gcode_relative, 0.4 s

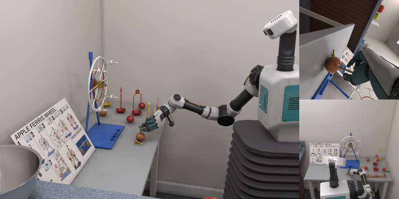R 614 -245 77, 92 16 -34, -17 99 0, 9, tips 15 30 125, 15 64 126, 6 44 74, -10 40 66, -21 39 59. Base. Camera 604 1148 738, -2 -94 -34, -100 0 4

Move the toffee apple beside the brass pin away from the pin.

G91 G1 X1.6 Y0.1 Z-1.6 A0.0 B0.0 C0.0 S7.7
M100 (thumb) 0.0 1.6 0.8
M100 (index) 0.6 -3.1 0.0
